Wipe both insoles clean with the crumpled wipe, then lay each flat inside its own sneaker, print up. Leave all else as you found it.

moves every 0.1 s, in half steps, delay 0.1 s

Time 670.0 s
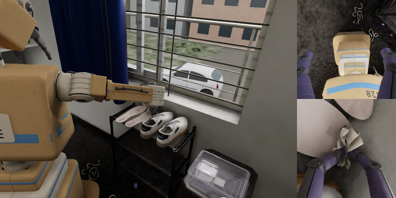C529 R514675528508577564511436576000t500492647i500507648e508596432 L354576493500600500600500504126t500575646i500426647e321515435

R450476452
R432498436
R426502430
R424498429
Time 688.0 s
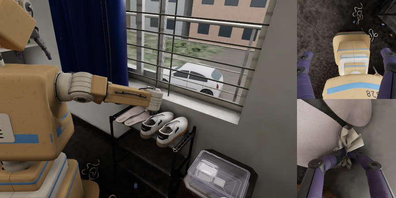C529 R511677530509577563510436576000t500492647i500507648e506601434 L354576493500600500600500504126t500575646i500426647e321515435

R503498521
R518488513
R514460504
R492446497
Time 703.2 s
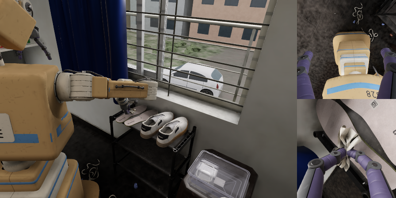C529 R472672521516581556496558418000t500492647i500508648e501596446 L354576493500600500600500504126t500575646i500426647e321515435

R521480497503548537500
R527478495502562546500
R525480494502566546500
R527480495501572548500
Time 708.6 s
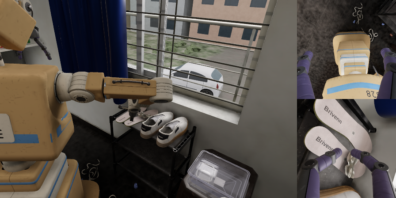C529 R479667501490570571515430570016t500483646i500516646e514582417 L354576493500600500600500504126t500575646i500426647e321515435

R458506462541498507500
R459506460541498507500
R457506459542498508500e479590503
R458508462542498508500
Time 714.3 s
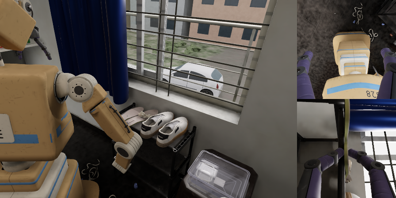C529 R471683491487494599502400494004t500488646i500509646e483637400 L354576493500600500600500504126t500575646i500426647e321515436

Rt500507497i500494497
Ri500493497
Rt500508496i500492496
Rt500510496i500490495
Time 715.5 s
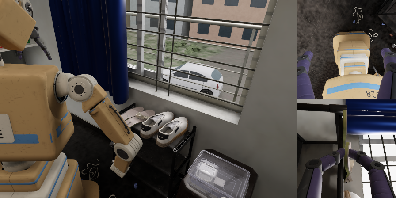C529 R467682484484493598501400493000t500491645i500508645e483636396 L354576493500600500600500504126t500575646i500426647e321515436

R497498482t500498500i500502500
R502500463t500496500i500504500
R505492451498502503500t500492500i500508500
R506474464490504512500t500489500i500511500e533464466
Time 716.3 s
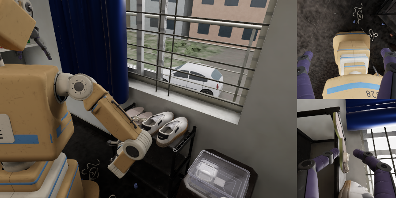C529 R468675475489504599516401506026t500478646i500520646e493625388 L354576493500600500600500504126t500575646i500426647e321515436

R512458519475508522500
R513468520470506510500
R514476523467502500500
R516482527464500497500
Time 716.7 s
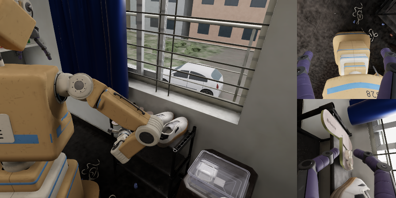C529 R471668479493524597528408525026t500478646i500521646e504612392 L354576493500600500600500504126t500575646i500426647e321515436

R519486531463500495500
R520488532463500495500
R519490533463502495500
R521490534461502494500
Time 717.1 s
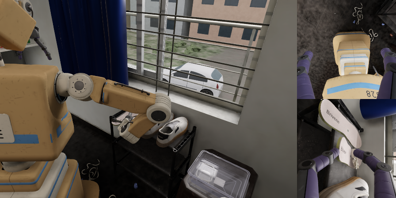C529 R475667485494549587526417549026t500478646i500521646e512595405 L354576493500600500600500504126t500575646i500426647e321515436

R522490537461500494500
R523490535461500494500
R524492534463502495500e496442528
R522492528465502495500e499488506
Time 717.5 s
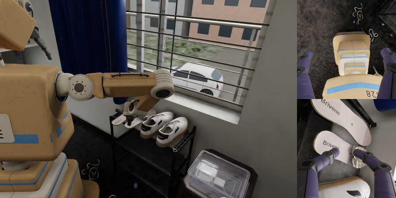C529 R480666493497571571523432569026t500478646i500521646e514576418 L354576493500600500600500504126t500575646i500426647e321515435

R523492527467502496500e501548487
R528492523468504494500e496616481
R524494518469502497500e481646500
R517496518468500499500e469624542
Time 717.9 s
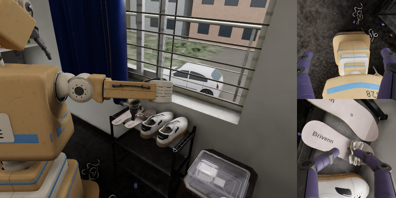C529 R486665499501584554523447582026t500478646i500521646e514583417 L354576493500600500600500504126t500575646i500426647e321515435

R511498521469500497500e460584579
R508498529467500496500e462534601
R505498529464498497500e468488607
R509496527467498496500e472454601
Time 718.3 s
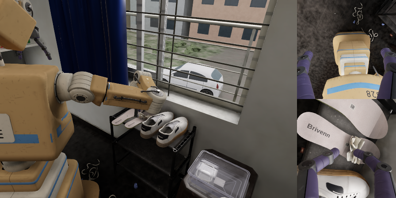C529 R489665504502594534523466591026t500478646i500521646e508600429 L354576493500600500600500504126t500575646i500426647e321515435

R515492526472500496500e471444588
R514488518482502496500e476456561
Re487480528
hold
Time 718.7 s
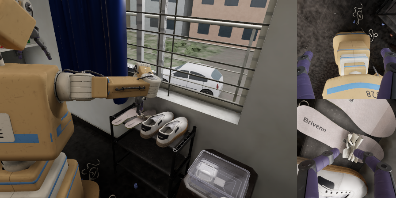C529 R492665508504598517522482596026t500478646i500521646e503591446 L354576493500600500600500504126t500575646i500426647e321515435

R498496499
hold
Rt500504500i500497500
R494498487513498501500t500505500i500495500
R487502468528496504500t500502500i500499500
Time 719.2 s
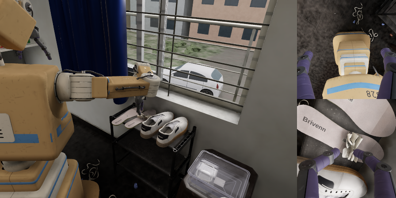C529 R492665508504598518522481596023t500480646i500520646e503590446 L354576493500600500600500504126t500575646i500426647e321515435

R483502456537496505500t500508497i500489496
R481502455538496507500t500503499i500497499
R481502459538494507500t500507498i500490497
R479502458540494508500t500497501i500503502
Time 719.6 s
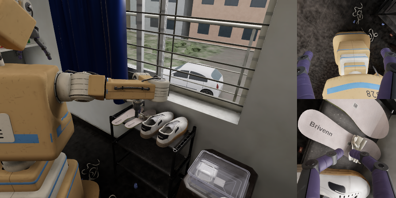C529 R489666500501591542521459589010t500486645i500513645e512587428 L354576493500600500600500504126t500575646i500426647e321515435

R480502457540494508500
R480502457540494508500
R482502458541494507500
R484502457541494507500
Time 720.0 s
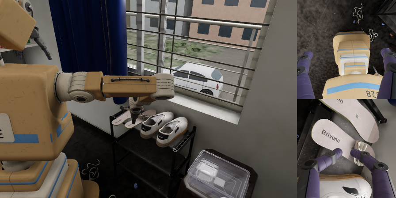C529 R484667493495576564520438576015t500484646i500515646e515577414 L354576493500600500600500504126t500575646i500426647e321515436

R486502458541496507500
R486504458543496506500
R486504458542496505500
R486504458542496505500
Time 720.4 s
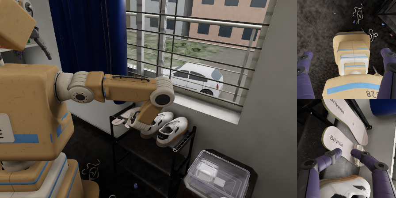C529 R481668485489555582521420556016t500483646i500516646e514581412 L354576493500600500600500504126t500575646i500426647e321515436

R483506459542496505500e481598507
R484508462542496505500e474602500
R481508469542496505500e466604479
R483514475540496504500e459600448
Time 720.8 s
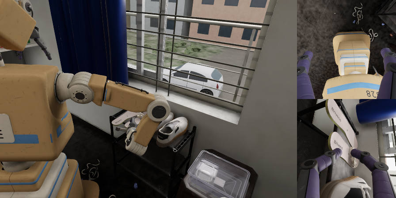C529 R478670477484530594523409533016t500483646i500516646e511599413 L354576493500600500600500504126t500575646i500426647e321515436

R487524483538498493500e451596439
R491532492533500481500e444590446
R491540506529502476500e433590460
R493546519529502476500e418590472
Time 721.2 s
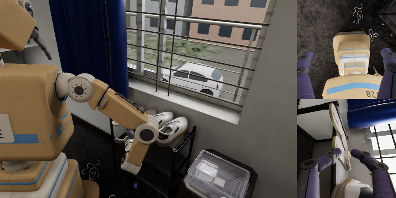C529 R475675475483506598516402509016t500483646i500516646e502618403 L354576493500600500600500504126t500575646i500426647e321515436

R494540529523502479500e420580488
R494528536515502483500t500503500i500497500e435558502
R492512542508502491500t500504500i500495500e461532513
R491502544e488512516
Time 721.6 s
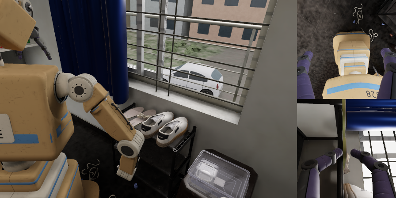C529 R474682482483493598502400493013t500485646i500515646e486635399 L354576493500600500600500504126t500575646i500426647e321515436

R495496535499500497500t500504500i500495500e501502513
Rt500504500i500495500
Rt500504500i500495500
Rt500504500i500495500
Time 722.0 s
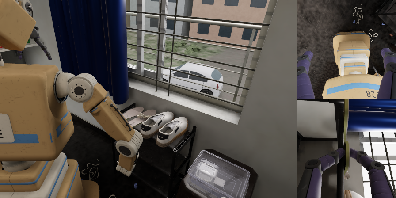C529 R473682488483493598501400493003t500490646i500509647e484636402 L354576493500600500600500504126t500575646i500426647e321515436

Rt500505498i500491496
Rt500514493i500479488
Rt500521487i500468479
Rt500521487
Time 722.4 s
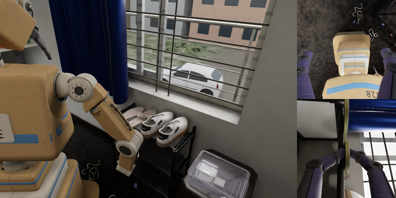C529 R473683488483493598501400493000t500491645i500507646e484636401 L354576493500600500600500504126t500575646i500426647e321515436

Rt500521488i500468480
hold
hold
R487496483
R476496466t500516492i500475486e498498473
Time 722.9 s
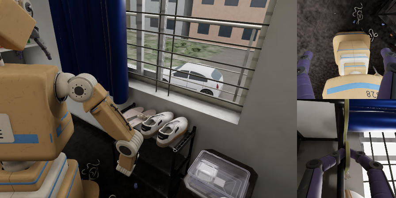C529 R473682488483493598501400493000t500492645i500507646e484636401 L354576493500600500600500504126t500575646i500426647e321515436

R476496466t500506498i500491496e496498469
R484494476t500499500i500501500e497502479
R493496474t500497500i500503500e495500478
R500496467499500502500t500495500i500504500e498496470
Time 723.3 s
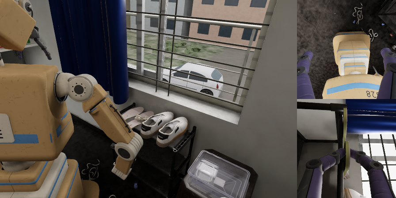C529 R469682481484493598501400493002t500490646i500509647e484635396 L354576493500600500600500504126t500575646i500426647e321515436

R506490461497500505500t500487500i500513500e511480464
R509478463492502509500t500489500e531464465
R507462478483502515500t500494500i500509500
R505448496477502521500
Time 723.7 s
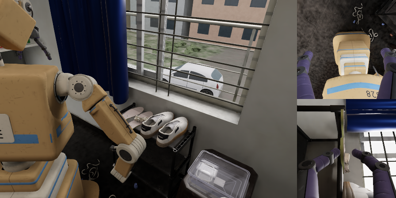C529 R471680474485498599506400498024t500479646i500519647e487631389 L354576493500600500600500504126t500575646i500426647e321515436

R505446508472502525500i500501500
R507450511472504522500
R511460516471504517500
R512468522468504510500
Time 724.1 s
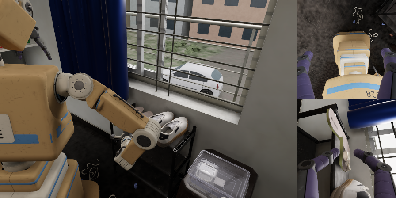C529 R472670476486515598522404518026t500479646i500521647e502615391 L354576493500600500600500504126t500575646i500426647e321515436

R515476526467506503500
R515480526464506497500
R516486527463506495500
R517488529464506497500
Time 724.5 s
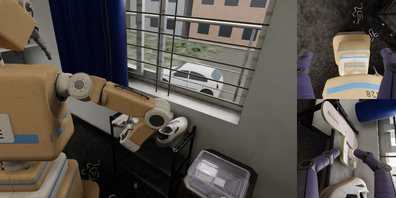C529 R476667481490539591525412541026t500479646i500521647e511599401 L354576493500600500600500504126t500575646i500426647e321515436

R518490532463506495500
R518490532463504495500
R519490533463504495500
R521490534463506495500
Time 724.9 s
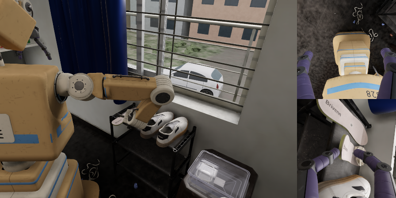C529 R480667488494562578525425562026t500479646i500521647e514581415 L354576493500600500600500504126t500575646i500426647e321515436

R523490535463506495500t500500501
R525490535461506494500
R525492532461506494500
R528490531459506493500e475468567
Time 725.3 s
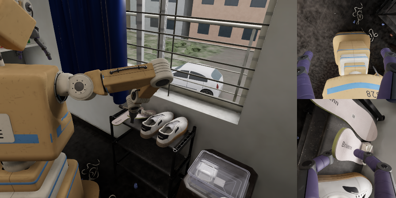C529 R485666495500580560525442578026t500479646i500521647e512567424 L354576493500600500600500504126t500575646i500426647e321515435

R525490532460508496500
R520492532460508496500
R518494532461506494500
R516492531464504497500
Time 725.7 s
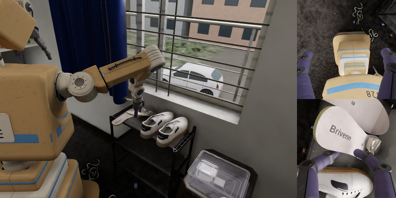C529 R490665502505594535528465590026t500479647i500521647e504559441 L354576493500600500600500504126t500575646i500426647e321515435

R509494520478504498500
hold
R501496498498500499500
hold
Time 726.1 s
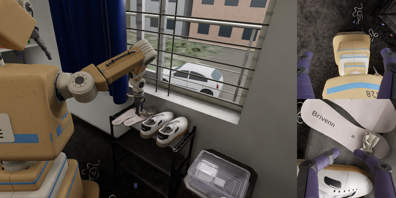C529 R492665505507597522529477593026t500479647i500521647e496556452 L354576493500600500600500504126t500575646i500426647e321515435

hold
R493494496512494500500t500505499i500495500
R486490491523488498500
R485488490527486498500t500502499i500499499
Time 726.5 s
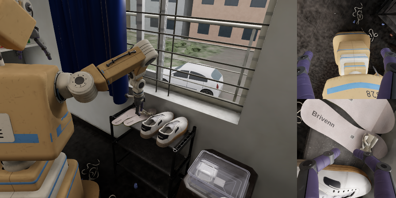C529 R491665505506596526527473593022t500481646i500519647e497556451 L354576493500600500600500504126t500575646i500426647e321515435

R484490492527484498500t500506498i500492497
R485490493527484498500t500499500i500499500
R485490493525486497500t500504499i500493498
R484490492524486499500t500507497i500488496
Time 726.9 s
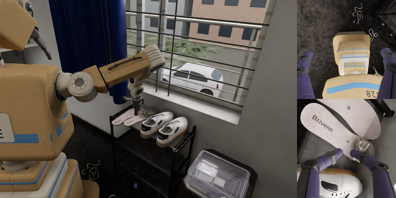C529 R488663504504589545516455588014t500484645i500515645e504558441 L354576493500600500600500504126t500575646i500426647e321515435

R485490493526486500500t500511496i500484494
R486490491527486498500t500496502i500505503
R486492491527486498500e525552433
R484492492527484498500t500493503
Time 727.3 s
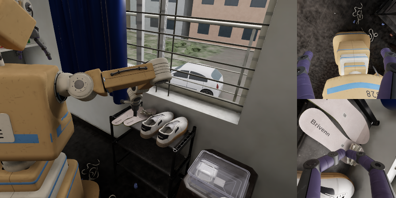C529 R485661503499579561507439579004t500488644i500508644e511567428 L354576493500600500600500504126t500575646i500426647e321515435

R482492491527484498500i500505501
R486492489527486498500
R487494487527486498500
R489496488529484499500
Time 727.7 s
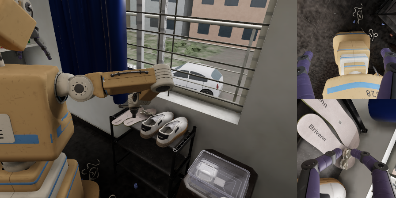C529 R482660502493567574498426567015t500483646i500516647e513571421 L354576493500600500600500504126t500575646i500426647e321515435

R486496484529484499500
R478496472529486502500
R467496455533488504500
R462500436536488506500
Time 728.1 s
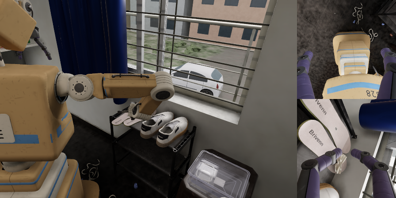C529 R478659498484551585492414550016t500483646i500516646e514578417 L354576493500600500600500504126t500575646i500426647e321515435

R462504422535490508500
R461506416535490508500
R465512421535492508500
R475532442535498508500
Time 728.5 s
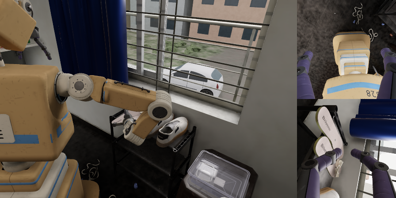C529 R470660483476528593493404527016t500483646i500516646e513593407 L354576493500600500600500504126t500575646i500426647e321515435

R487552468533504507500
R499566494531508507500
R509572515527512505500
R515574526523514505500
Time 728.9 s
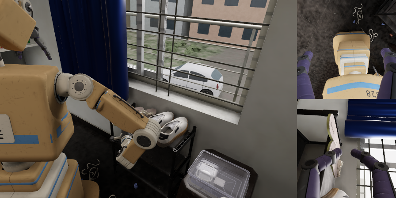C529 R469671478478504598499400504016t500483646i500516646e502616393 L354576493500600500600500504126t500575646i500426647e321515436

R515572526518514504500
R509544513511510502500
R503518502
hold
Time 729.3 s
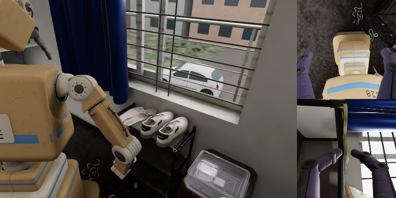C529 R471683482486491599501400491016t500483646i500516646e482636393 L354576493500600500600500504126t500575646i500426647e321515436

R499498497
R499496502
R497496517
R495494535t500505500i500495500
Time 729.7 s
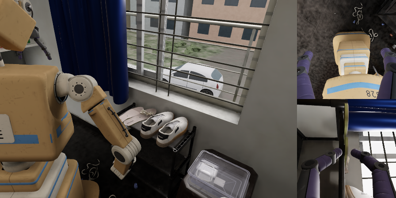C529 R471683483486492599501400492016t500483646i500516646e482637393 L354576493500600500600500504126t500575646i500426647e321515436

R493494541
R493494538t500505500i500495500
R496496521t500505500i500495500
R499496506t500505500i500495500
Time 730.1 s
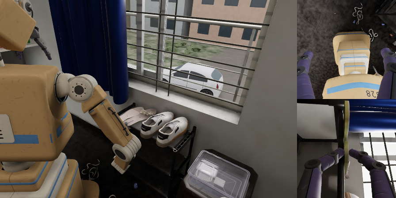C529 R470683491487492599501400492006t500489646i500511647e482638397 L354576493500600500600500504126t500575646i500426647e321515436

Rt500501500i500499500
Rt500508496i500487494
Rt500516490i500474485
Rt500522487i500467479
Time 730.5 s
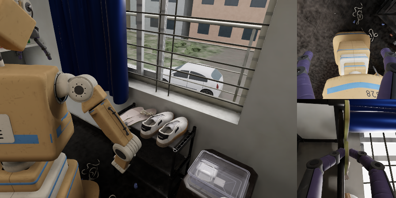C529 R470683491487492599501400492002t500491646i500509647e482638397 L354576493500600500600500504126t500575646i500426647e321515435

hold
hold
hold
R494496480
R488496459500498500500
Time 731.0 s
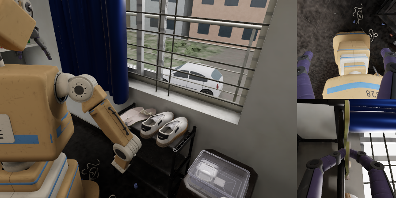C529 R470683491486492599501400492000t500493644i500508646e482638397 L354576493500600500600500504126t500575646i500426647e321515436

R486496451
R487494454500498500500t500515493i500476487
R490496468t500505498i500491497
R495496482t500499500i500501500
